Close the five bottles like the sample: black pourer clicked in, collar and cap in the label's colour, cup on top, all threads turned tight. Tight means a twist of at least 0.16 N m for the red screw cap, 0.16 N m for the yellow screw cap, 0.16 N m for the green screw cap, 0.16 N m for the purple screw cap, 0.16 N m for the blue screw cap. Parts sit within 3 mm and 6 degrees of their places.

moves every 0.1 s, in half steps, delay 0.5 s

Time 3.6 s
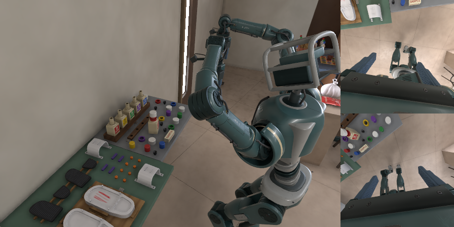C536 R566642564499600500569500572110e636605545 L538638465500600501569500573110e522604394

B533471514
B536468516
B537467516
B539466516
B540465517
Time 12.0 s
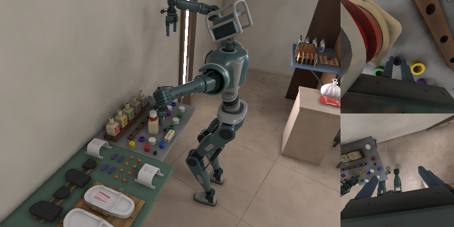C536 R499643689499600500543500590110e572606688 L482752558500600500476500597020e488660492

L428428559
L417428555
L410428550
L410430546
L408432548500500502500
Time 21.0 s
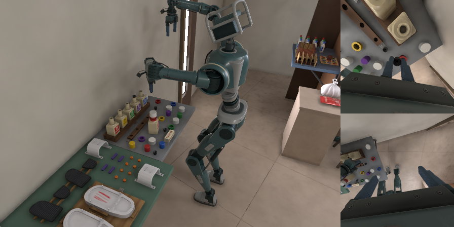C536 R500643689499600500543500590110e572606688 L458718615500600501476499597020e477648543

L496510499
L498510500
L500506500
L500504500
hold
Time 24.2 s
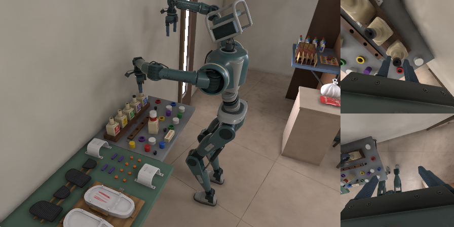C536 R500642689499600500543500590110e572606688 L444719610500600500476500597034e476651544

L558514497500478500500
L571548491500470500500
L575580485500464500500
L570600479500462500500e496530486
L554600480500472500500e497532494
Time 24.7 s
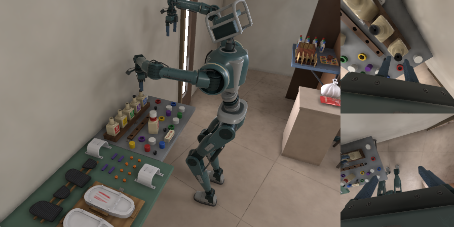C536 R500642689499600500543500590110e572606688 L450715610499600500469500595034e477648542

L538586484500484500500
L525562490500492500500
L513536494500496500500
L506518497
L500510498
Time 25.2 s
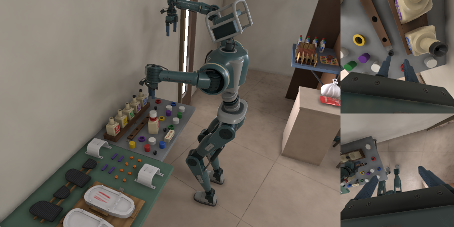C536 R499642689499600500543500590110e572606688 L466736606499600500444500583034e476654537

L498504500
hold
hold
L502514500
L502528502
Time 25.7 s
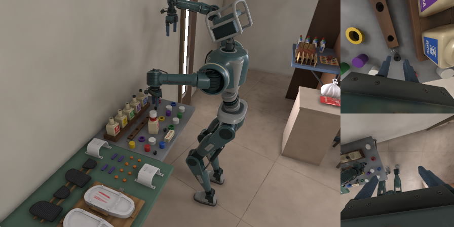C536 R500642689499600500543500590110e572606688 L470746605499600499441500581034e476659538

L500530502
L500520500
L500510500
hold
L500500500
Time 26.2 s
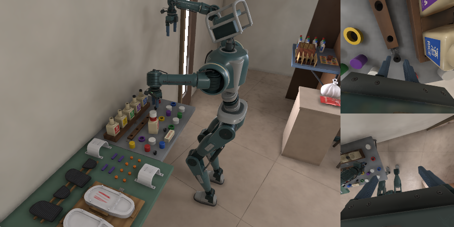C536 R499643689499600500543500590110e572606688 L470750605499600499441500581034e476661538

L500500500500500500466
L500500500
hold
hold
hold
hold
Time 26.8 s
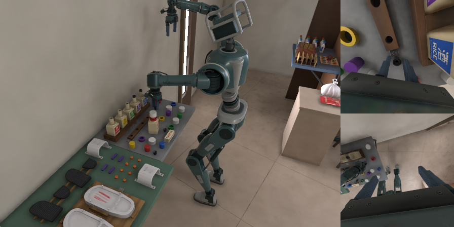C536 R499643689499600500543500590110e572606688 L470752605499600499441500581034e476662539

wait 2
L500486500
L497470496
L481450481
L464434461
L445424444
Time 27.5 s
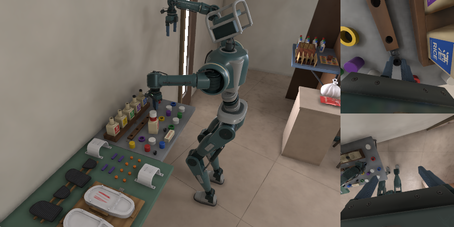C536 R499643689499600500543500590110e572606688 L470752605499600499441500581021e476662539

L431420430
L424418425
L420416425e516464443
L417420432e514468459
L411422435e512476472
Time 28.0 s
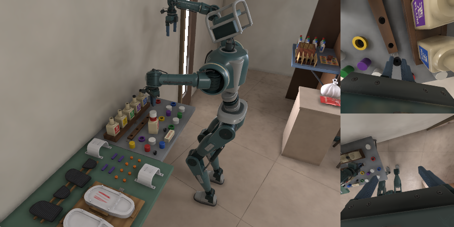C536 R500643689499600500543500590110e572606688 L462737597499600500441500581021e476654529

L412440442e505486491
L420462453
L441480469
L465494481
L482504491500500502500
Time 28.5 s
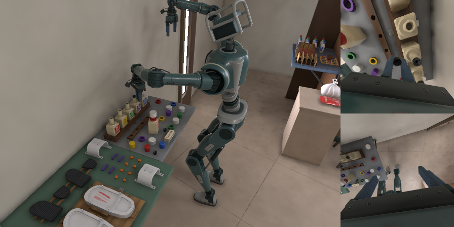C536 R500643689499600500543500590110e572606688 L438713576499600500441500581021e479646515

L493510497
L500510500
L500506500
L500504500
hold
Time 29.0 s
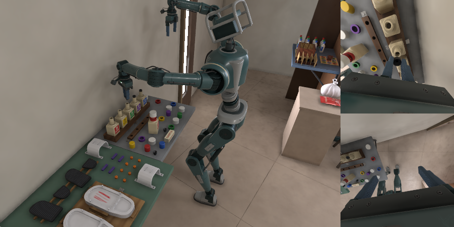C536 R500643689499600500543500590110e572606688 L427709570499600500441500581021e479646516

hold
hold
L502510500
L502520500
L502526500
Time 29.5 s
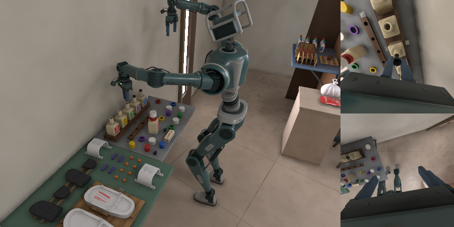C536 R500643689499600500543500590110e572606688 L426711570499600500441499581021e479647516

L500524500
L500522500
L500522500
L500522500
L500522500
L502526500
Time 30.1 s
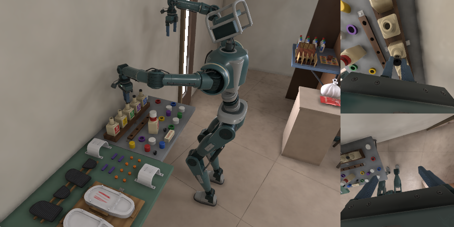C536 R499643689499600500543500590110e572606688 L427716570499600500441499581021e478649516

L502534500
hold
L502534498
L502534498499500496500
hold
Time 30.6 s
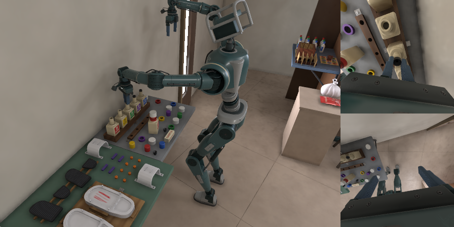C536 R500642689499600500543500590110e572606688 L426719570498600500441499580021e478651517

hold
L502518500
L502506500498500498513
L502504500500500498500
hold
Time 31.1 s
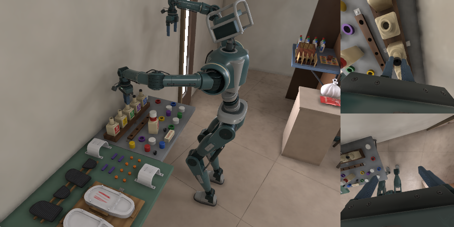C536 R500642689499600500543501590110e572606688 L426719570498600501440498580021e478651517

hold
hold
hold
L500496500
L500486500
L502476500500502500500
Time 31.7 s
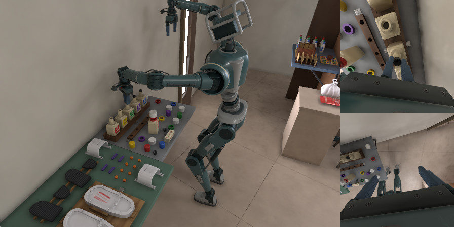C536 R500642689499600500543500590110e572606688 L427719570499600500440499580026e478651516

L520476497500508502500
L544480493498514502503e513480466
L571498489496520503500e519482453
L593516486497524505500
L611528483497528505500
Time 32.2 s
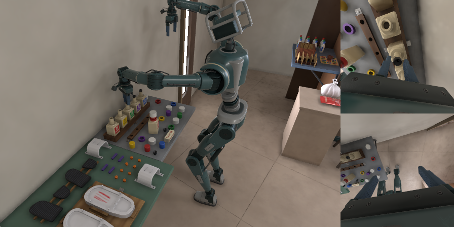C536 R499642689499600500543500590110e572606688 L427718570499600500441499580034e478650516

L620530480497532507500
L622534477497536507500
L621536474499536504500e530512447
L616540466499534504500e531514453
L609544459499532506500
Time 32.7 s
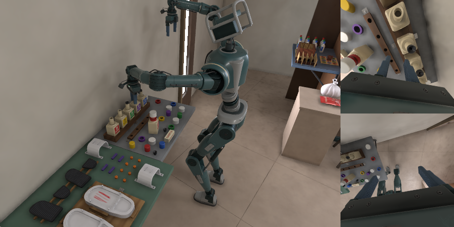C536 R500643689499600500543500590110e572606688 L444717567495600498455499590037e484647502

L588552450499526504500
L564560444498520502500e546546442
L536564442500514502500e550546446
L516562445500510502500e552534456
L504544459
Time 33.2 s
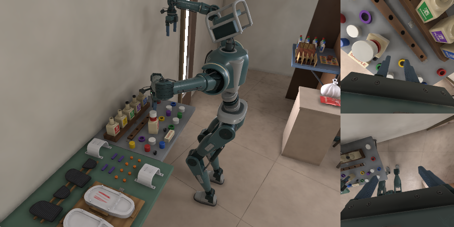C536 R500643689499600500543500590110e572606688 L476727559488599499486500599037e493652487

L500528474
L498516488
L499508496
hold
hold
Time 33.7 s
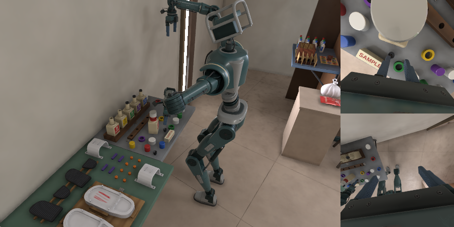C536 R500643689499600500543500590110e572607687 L488743544485599500502500600037e505661474

L500500502
hold
L500502500
L500514500
L498526500500502500500e493512509
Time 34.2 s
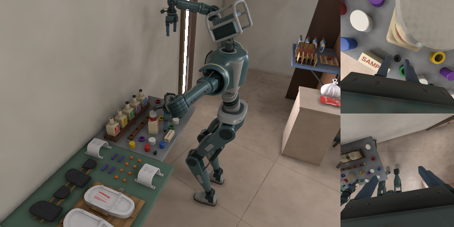C536 R500642689499600500543500590110e572607687 L488746542485599500502500600037e506662474

L498526500e493512507
L500520502e493508507
L500510502
hold
hold
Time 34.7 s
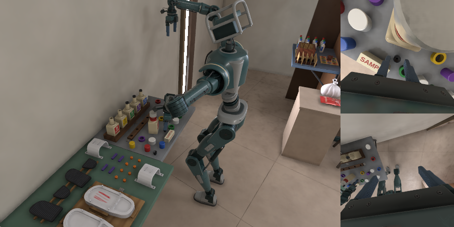C536 R500642689499600500543500590110e572606687 L488749542485599500502500600037e505663475

L500500500500500500463
hold
hold
hold
hold
hold
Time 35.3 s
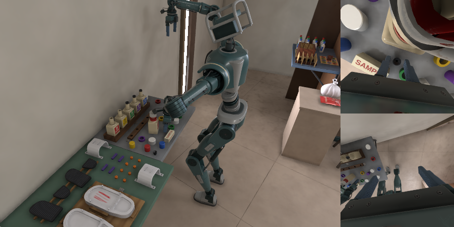C536 R499643689499600500543500590110e572606688 L488752542485599500502500600033e504664475

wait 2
L500486500
L500470502500498500500
L498444510500494500500
L494422525500488500500
L481410545498480500500
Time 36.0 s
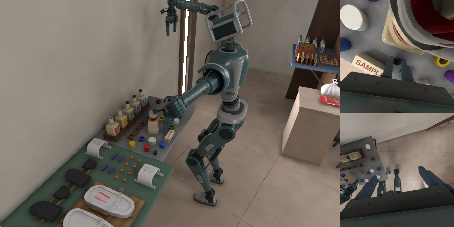C536 R500643689499600500543500590110e572606688 L488752542485599500502500600020e504664475

L463410562498472500500
L438418560500468500500
L416426545500466500500e455466549
L396436524500466500500e468470539
L382448506500470500500e477476532
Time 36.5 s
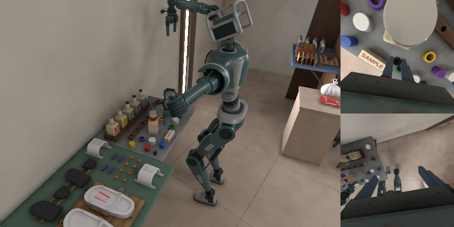C536 R500642689499600500543500590110e572606688 L485733550485599498490500600020e502661477

L371458489502476500500e484482525
L367466480500482502500
L367476476500488502500
L369484473500492502500
L383494473
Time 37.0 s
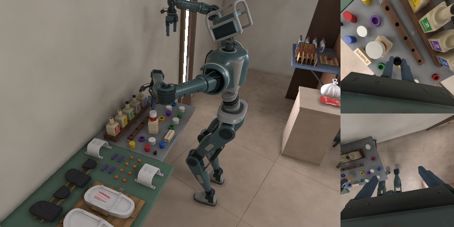C536 R500643689499600500543500590110e572606688 L459714558487599494461500592020e491653489

L401498476498498502500
L431500482498498502500
L458502488
L481508493
L495512497
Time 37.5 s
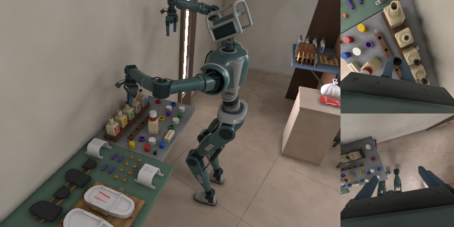C536 R499643689499600500543500590110e572606688 L425709551488599494453500588020e485651499

L500510498
L500506500
L500504500
L500504500
hold
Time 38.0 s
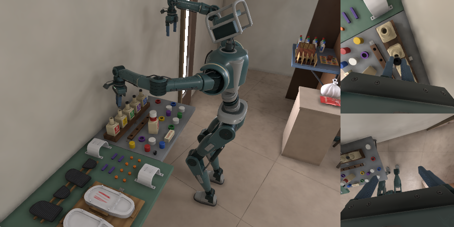C536 R500643689499600500543500590110e572606688 L418710549487599493452500588020e482652505

hold
hold
L500510500
L500518500
L502522500500498502500
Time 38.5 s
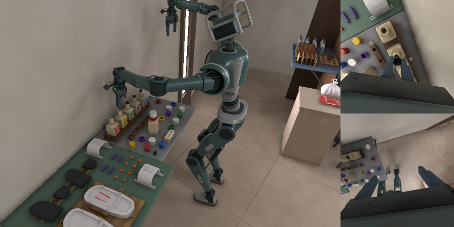C536 R499643689499600500543500590110e572606688 L418711549487599493452500588020e482653505

L502522500
L500522500
L500522500
L500522498
L500522500
L500526498
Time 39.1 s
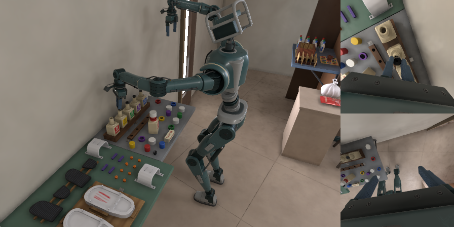C536 R500643689499600500543500590110e572606688 L418716549486599493451499587020e482654504

L500534498
L500534498
hold
hold
L500518498
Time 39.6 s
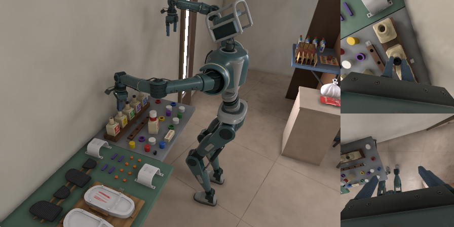C536 R500642689499600500543501590110e572606688 L418719550485599494451498587020e482656505

L500506498501502496514
L500504498
L500502498500500498500
Le499488504
L500496502
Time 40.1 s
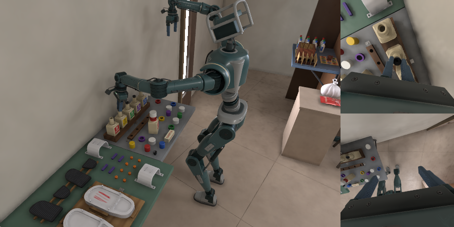C536 R500643689499600500543501590110e572606688 L418719550485599493451499587020e482656505

L498486500
L502476498500498500500
L514474486500494498500
L532482469502490498500
L551504448503484495500
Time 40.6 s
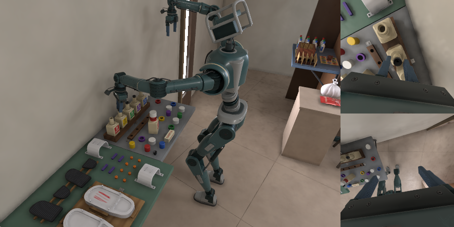C536 R500642689499600500543500590110e572606688 L418719549487599493452499588034e482655505

L567526433505480493500
L579540421505476491500
L584546416505474493500
L588550412505476493500
L586552412505480493500
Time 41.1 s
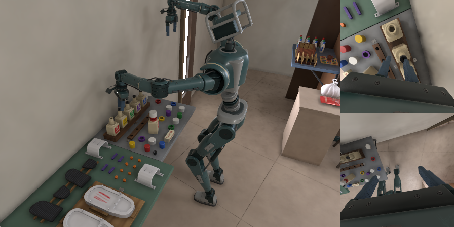C536 R500643689499600500543500590110e572606688 L426716541490599494443499582034e486653496

L586552414505484495500
L586552412503488495500
L584550412502490498500
L582550417502492498500e595506461
L572544426502496498500e585508471
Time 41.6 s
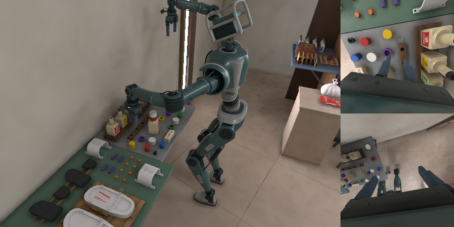C536 R500642689499600500543500590110e572606688 L447728519496600497428499570034e505659474

L557536439
L542526457500498498500
L524516474
L512510486
L503506495
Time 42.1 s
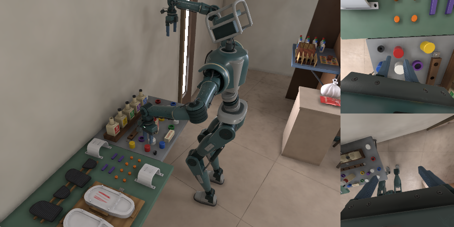C536 R500643689499600500543500590110e572606688 L469741496498600499422499563034e531661461

hold
hold
hold
L500516500
L498532502
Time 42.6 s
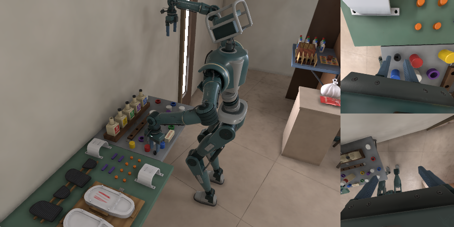C536 R500642689499600500543500590110e572606688 L475746489499600499422500562034e538661459

L498530502
L500520500
L500510500
hold
hold
L502500500500500500466
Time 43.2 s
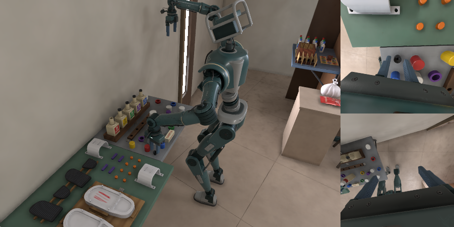C536 R499643689499600500543500590110e572606688 L475751490499600499422500562034e535661460

hold
L500500500
hold
hold
hold
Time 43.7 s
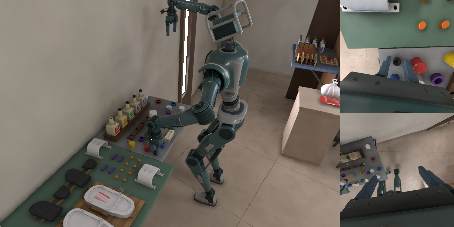C536 R500643689499600500543500590110e572606688 L475752490499600499422500562026e534661460

L500488500
L498474500
L487454508
L470438517
L446432528
L423432542
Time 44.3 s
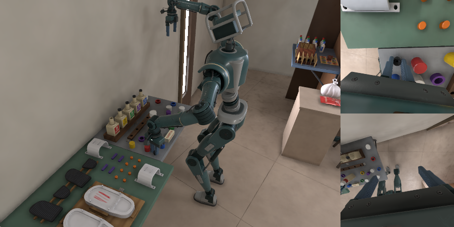C536 R499643689499600500543500590110e572606688 L475751490499600499422500562021e534661460

L411436552
L403436557
L403440555
Re500498500 L403442555e411484554
L400442558e411476564
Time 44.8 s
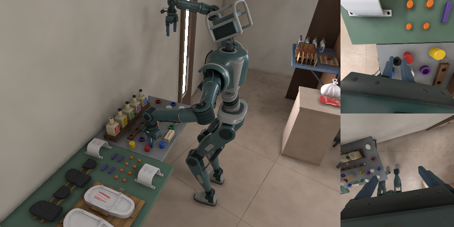C536 R500642689499600500543500590110e572606688 L467737494499600499422500562021e528661461

L398444560
L398456560
L401466557
L409476554
L426488544
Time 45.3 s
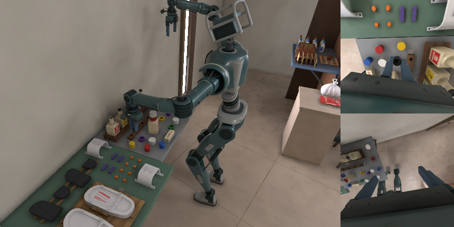C536 R499642689499600500543500590110e572606688 L438718511499600500422500562021e503657475

L448498528
L468502517
L485506506
L496510501
L500510498
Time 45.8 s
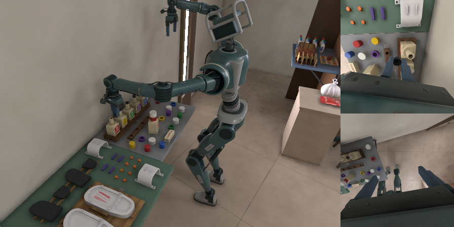C536 R499643689499600500543500590110e572606688 L415709526500600500422500562021e484654501

L500508498
hold
L500502500
hold
hold
